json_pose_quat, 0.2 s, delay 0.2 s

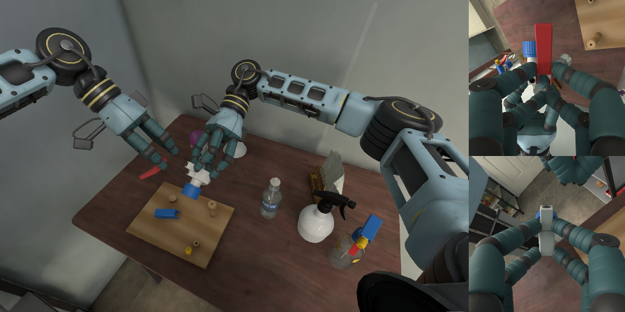R 424 -89 283, -55 69 -47, 78 22 -58, 6, tips 19 -11 130, 19 11 130, -19 13 130, -19 -13 130. L 456 -24 316, -43 -46 -78, 79 24 -57, 10, tips 19 10 129, 19 -16 131, -19 -5 129, -19 4 130. Base. Head -23 47. Camera 128 -32 639, 63 -26 -73, -39 -92 0
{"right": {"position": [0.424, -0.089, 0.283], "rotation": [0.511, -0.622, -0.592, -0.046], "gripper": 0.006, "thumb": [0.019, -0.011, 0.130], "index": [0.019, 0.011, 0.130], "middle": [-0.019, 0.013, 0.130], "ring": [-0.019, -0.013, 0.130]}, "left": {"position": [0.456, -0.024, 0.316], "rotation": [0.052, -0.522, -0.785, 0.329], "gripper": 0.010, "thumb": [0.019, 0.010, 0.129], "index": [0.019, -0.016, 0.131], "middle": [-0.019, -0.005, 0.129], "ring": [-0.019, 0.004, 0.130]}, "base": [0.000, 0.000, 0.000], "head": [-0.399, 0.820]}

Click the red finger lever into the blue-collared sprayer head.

{"right": {"gripper": 0.000, "thumb": [0.017, 0.012, 0.117], "index": [0.022, -0.028, 0.101], "middle": [-0.017, -0.031, 0.089], "ring": [-0.017, 0.031, 0.089]}, "left": {"position": [0.440, -0.053, 0.311], "rotation": [0.068, -0.493, -0.798, 0.340], "gripper": 0.000, "thumb": [0.018, -0.014, 0.116], "index": [0.019, 0.025, 0.102], "middle": [-0.019, 0.030, 0.101], "ring": [-0.019, -0.031, 0.101]}}
